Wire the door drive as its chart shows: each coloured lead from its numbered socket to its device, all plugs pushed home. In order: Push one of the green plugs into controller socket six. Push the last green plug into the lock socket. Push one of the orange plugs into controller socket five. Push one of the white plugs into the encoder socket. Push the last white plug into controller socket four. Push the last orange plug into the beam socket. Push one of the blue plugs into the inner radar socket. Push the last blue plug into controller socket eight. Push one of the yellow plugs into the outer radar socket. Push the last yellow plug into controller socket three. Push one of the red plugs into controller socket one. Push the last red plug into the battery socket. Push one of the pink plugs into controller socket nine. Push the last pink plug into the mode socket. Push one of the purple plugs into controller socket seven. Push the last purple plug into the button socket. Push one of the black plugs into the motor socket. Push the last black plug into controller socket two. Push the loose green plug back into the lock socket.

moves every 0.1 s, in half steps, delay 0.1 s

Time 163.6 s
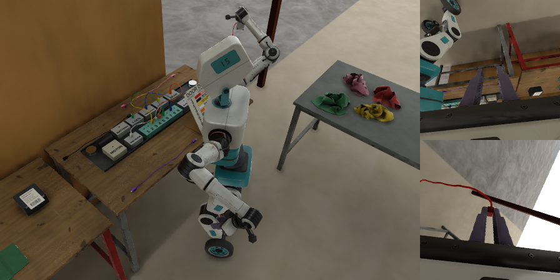C545 R571752776512561578507421561014e607747674 L527816439455581538435500424031e500742457

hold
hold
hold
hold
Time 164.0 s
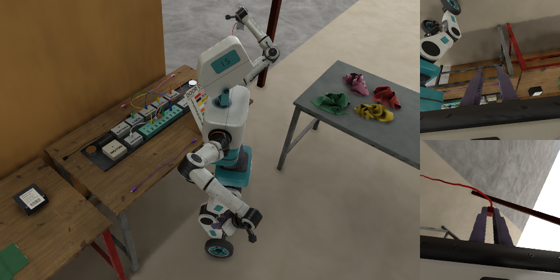C545 R571752776512561578507421561014e607747674 L527816439455581538435500424031e500742457

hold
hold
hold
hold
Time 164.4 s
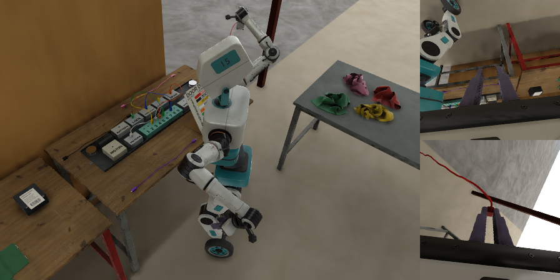C545 R571752776512561578507421561014e607747674 L527816439455581538435500424031e500742457

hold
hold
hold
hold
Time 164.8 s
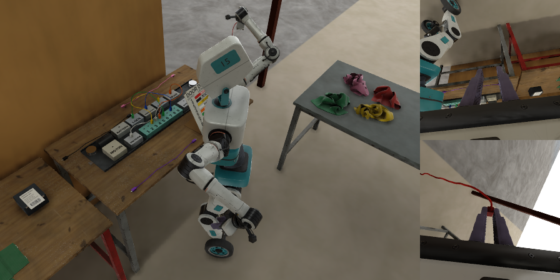C545 R571752776512561578507421561014e607747674 L527816439455581538435500424031e500742457

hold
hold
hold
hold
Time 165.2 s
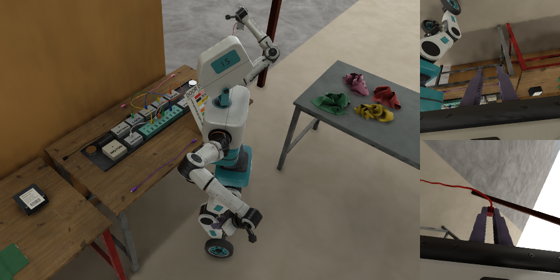C545 R571752776512561578507421561014e607747674 L527816439455581538435500424031e500742457

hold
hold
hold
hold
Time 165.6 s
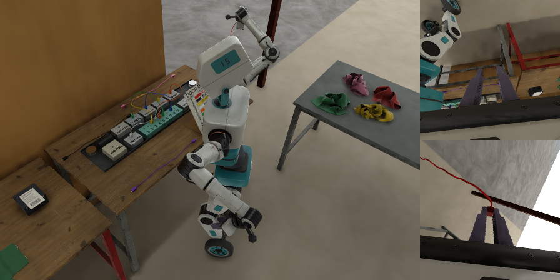C545 R571752776512561578507421561014e607747674 L527816439455581538435500424031e500742457

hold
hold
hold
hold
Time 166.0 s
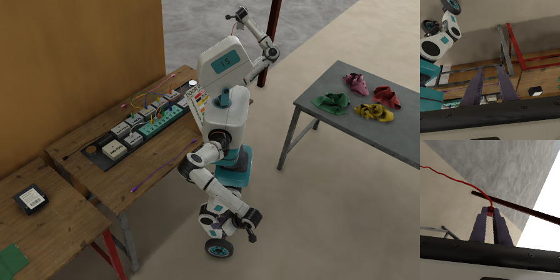C545 R571752776512561578507421561014e607747674 L527816439455581538435500424031e500742457

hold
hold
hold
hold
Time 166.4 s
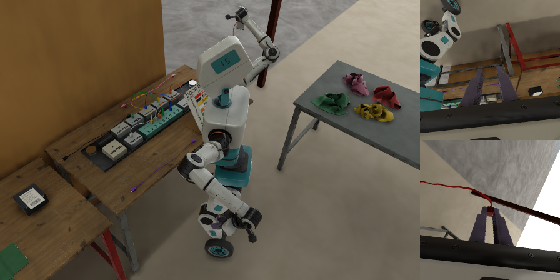C545 R571752776512561578507421561014e607747674 L527816439455581538435500424031e500742457

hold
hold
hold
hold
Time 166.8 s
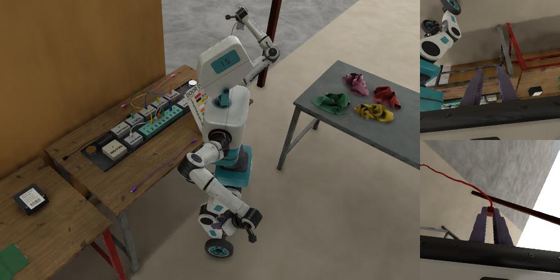C545 R571752776512561578507421561014e607747674 L527816439455581538435500424031e500742457

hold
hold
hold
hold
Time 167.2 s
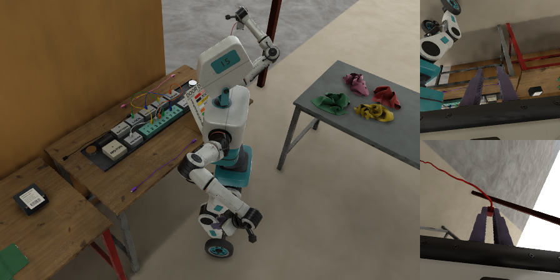C545 R571752776512561578507421561014e607747674 L527816439455581538435500424031e500742457

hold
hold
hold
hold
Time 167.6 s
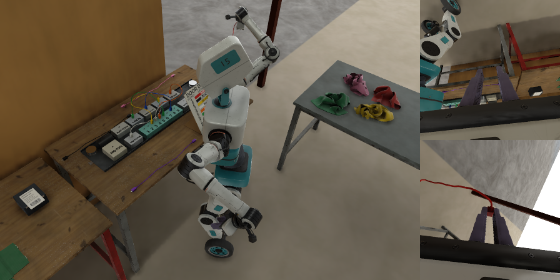C545 R571752776512561578507421561014e607747674 L527816439455581538435500424031e500742457

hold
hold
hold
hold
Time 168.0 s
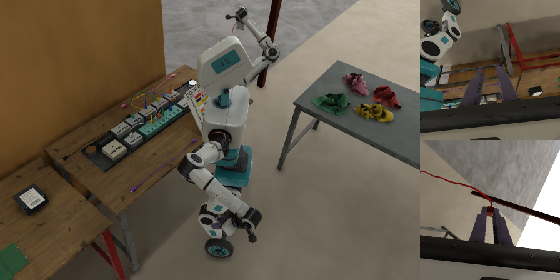C545 R571752776512561578507421561014e607747674 L527816439455581538435500424031e500742457

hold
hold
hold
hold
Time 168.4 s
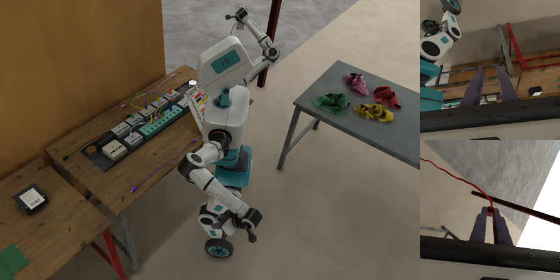C545 R571752776512561578507421561014e607747674 L527816439455581538435500424031e500742457

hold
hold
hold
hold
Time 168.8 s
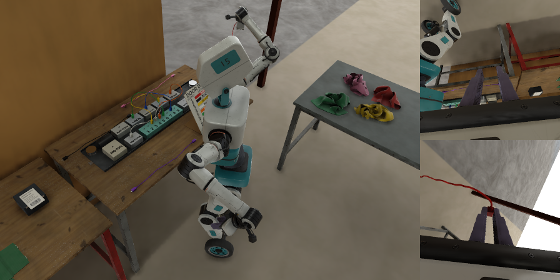C545 R571752776512561578507421561014e607747674 L527816439455581538435500424031e500742457

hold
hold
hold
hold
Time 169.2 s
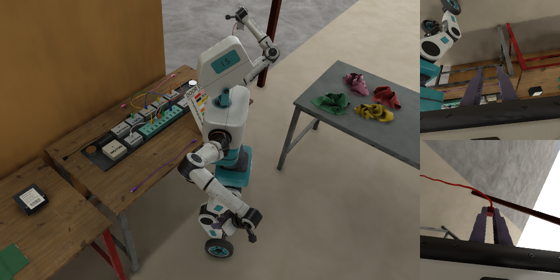C545 R571752776512561578507421561014e607747674 L527816439455581538435500424031e500742457

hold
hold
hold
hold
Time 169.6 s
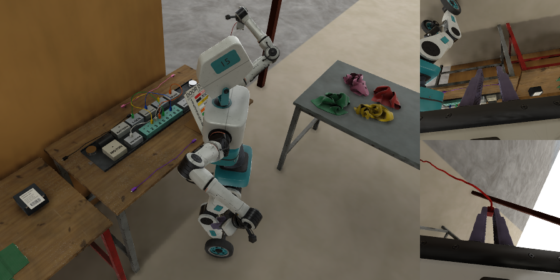C545 R571752776512561578507421561014e607747674 L527816439455581538435500424031e500742457

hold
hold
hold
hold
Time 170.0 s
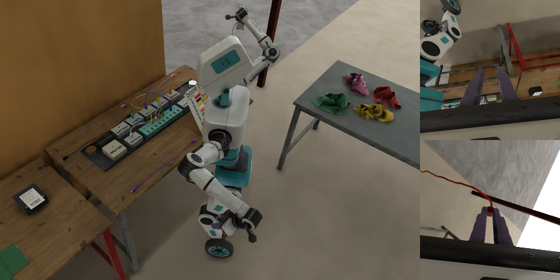C545 R571752776512561578507421561014e607747674 L527816439455581538435500424031e500742457

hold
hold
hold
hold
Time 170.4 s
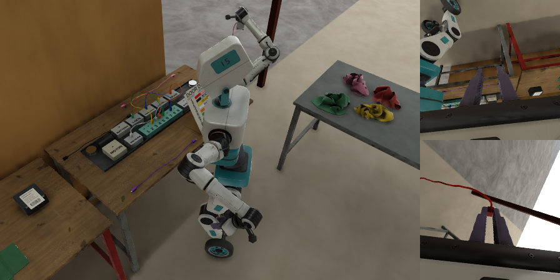C545 R571752776512561578507421561014e607747674 L527816439455581538435500424031e500742457

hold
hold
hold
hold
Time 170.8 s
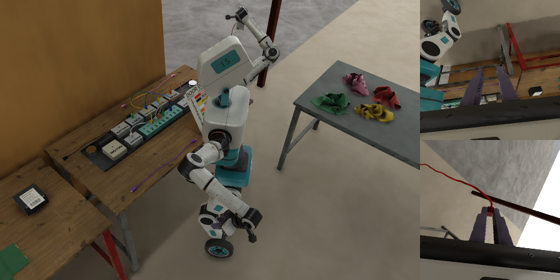C545 R571752776512561578507421561014e607747674 L527816439455581538435500424031e500742457

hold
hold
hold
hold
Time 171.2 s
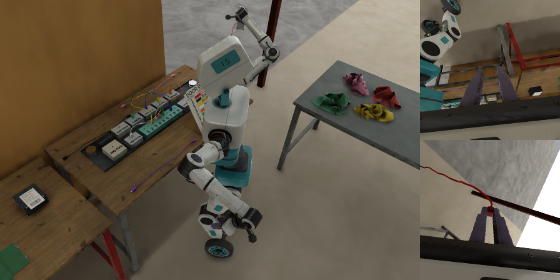C545 R571752776512561578507421561014e607747674 L527816439455581538435500424031e500742457

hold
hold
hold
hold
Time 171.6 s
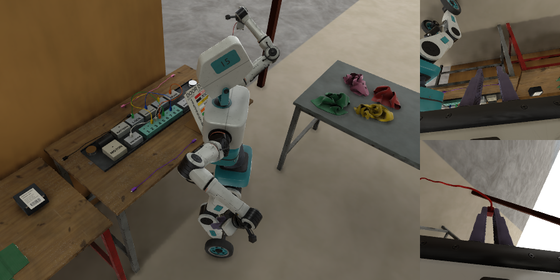C545 R571752776512561578507421561014e607747674 L527816439455581538435500424031e500742457

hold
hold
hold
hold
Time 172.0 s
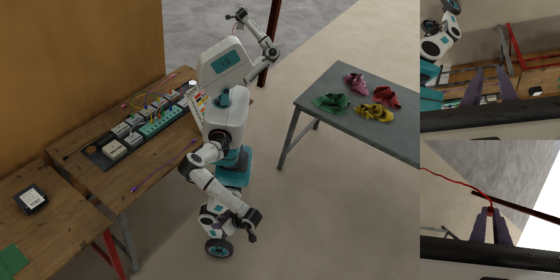C545 R571752776512561578507421561014e607747674 L527816439455581538435500424031e500742457

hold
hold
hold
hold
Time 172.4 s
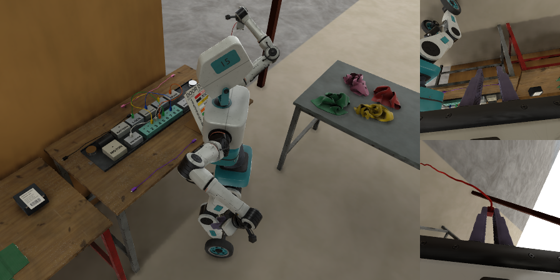C545 R571752776512561578507421561014e607747674 L527816439455581538435500424031e500742457

R478494494500492508500e501516514
R459488490497484515500e499528525
R453486487493480518500e497516517
R448484484494480520500e496506509
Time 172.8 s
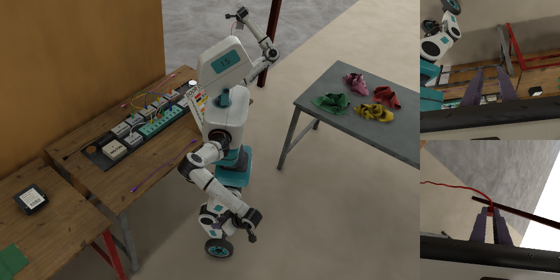C545 R565750775501563578508423563014e607751678 L527816439455581538435500424031e500742457

R439482479492476524500
R430480477491472528500
R421476472488468533500
R412474466486466535500
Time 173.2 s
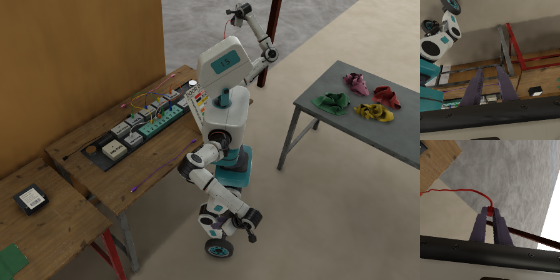C545 R551746770474566571510429569014e605753682 L527816439455581538435500424031e500742457

R403470460486462541500
R395466453484456546500
R390464448485454548500
R387464442483452548500
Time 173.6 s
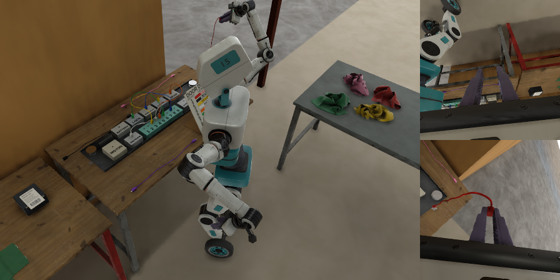C545 R530739760435558549508441580014e600760690 L527816439455581538435500424031e500742457

R387462434485452548500
R393462429487452547500
R400462424491452547500
R405462421493452546500
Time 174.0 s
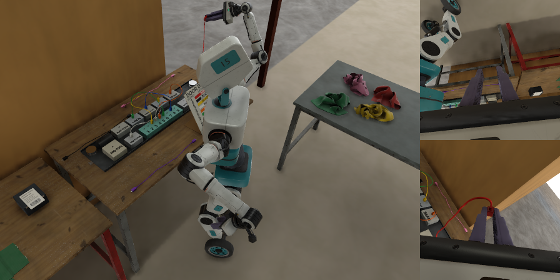C545 R505731745407532515497451587014e591773701 L527816439455581538435500424031e500742457

R410464414496454544500
R415466408500456543500
R423468405504458542500
R428472402508458539500
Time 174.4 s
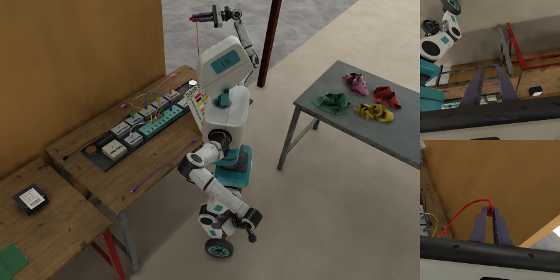C545 R486723726402500480483448584014e584783706 L527816439455581538435500424031e500742457

R434474399512460539500
R439476396515464538500
R444480391517466535500
R446484388519468533500
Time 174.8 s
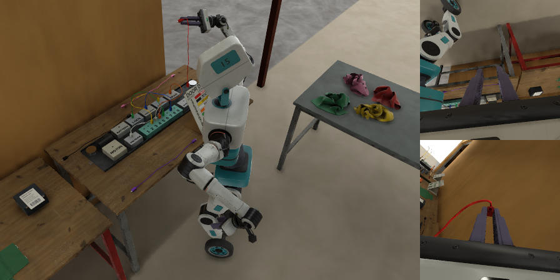C545 R472717703415477452477435572014e575785709 L527816439455581538435500424031e500742457

R447490386520472529500
R449494386521476524500
R451498385522480520500
R451502385521482516500
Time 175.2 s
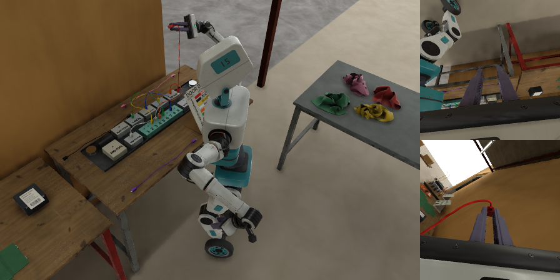C545 R460715678433470432479420556014e562780713 L527816439455581538435500424031e500742457

R449508386520486510500
R447514386521490504500e435468500
R448518388520494498500
R446520390519496494500
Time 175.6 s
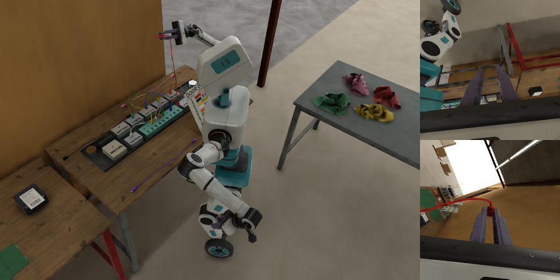C545 R449717652443478421479411540014e547773714 L527816439455581538435500424031e500742457

R443528393520500490500
R441530395520504486500
R441534397517508482500
R442536399517510480500e445430470
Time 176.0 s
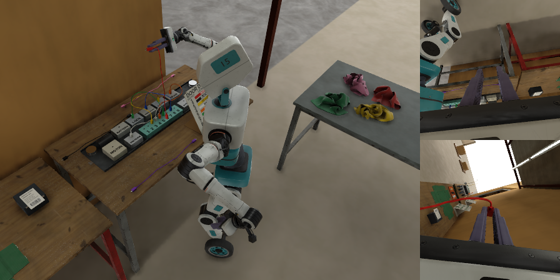C545 R436724628442495419471408527014e532763710 L527816439455581538435500424031e500742457

R441538404518510478500e449414459
R437542408518512476500
R436544411518514476500
R436544413518516476500
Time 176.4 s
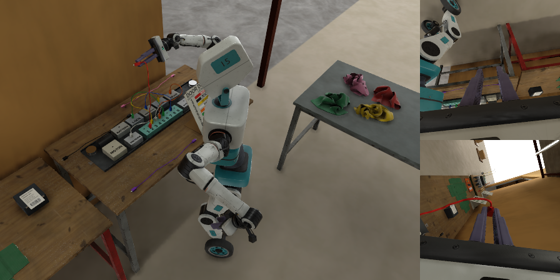C545 R423733606437516424457411517014e520744699 L527816439455581538435499424031e500742457

R439544414518516476500
R439544418518516476500
R440542424516514477500
R446538429515512481500
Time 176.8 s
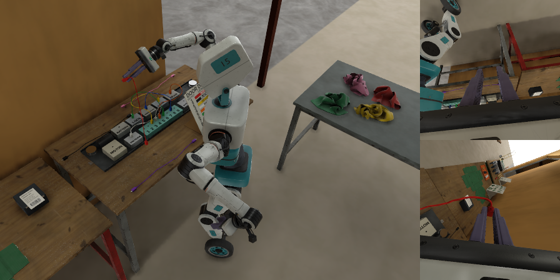C545 R410743587435537434443418510014e509728677 L527816439455581538435499424031e500742457

R451536436513512483500
R456532443511510486500
R462528452510508486500
R465524458508506488500
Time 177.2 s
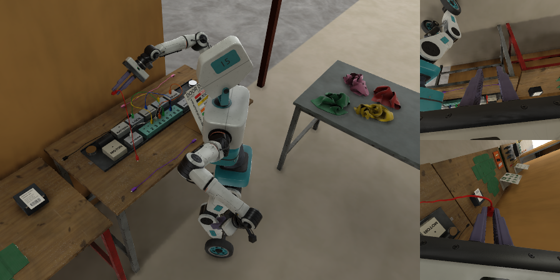C545 R399751573436552443434425506014e499725657 L527816439455581538435500424031e500742457

R471520465507504493500
R479518474505504495500
R490528502503504493500
R504540532500502492500
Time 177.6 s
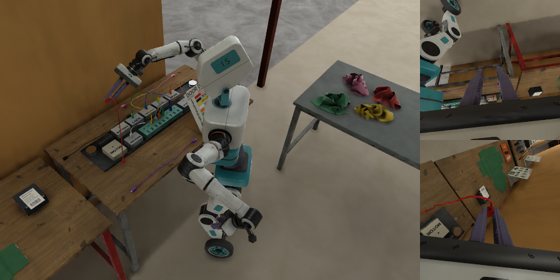C545 R394756566438559448429429504014e494727648 L527816439455581538435500424031e500742457

R519550566498502492500
R532556590498502492500
R537558599498500492500
R537562599496500491500
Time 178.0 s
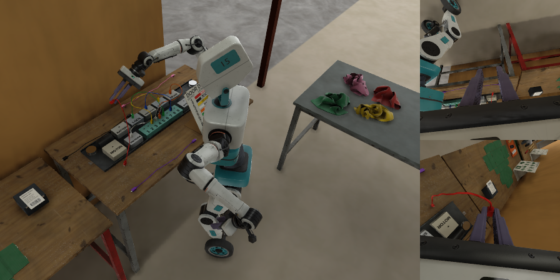C545 R398767582440561448426433507014e499728665 L527816439455581538435500424031e500742457

R537568595496500489500
R536574591495502487500
R535580587495504483500
R534586583492504477500
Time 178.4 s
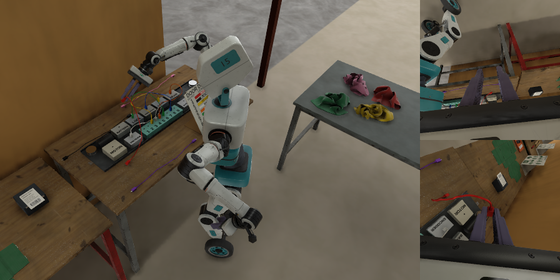C545 R406782602445564447421440510014e506736683 L527816439455581538435500424031e500742457

R533590575486504470500
R534596569485506464500
R530600561485508462500
R528602552482508461500
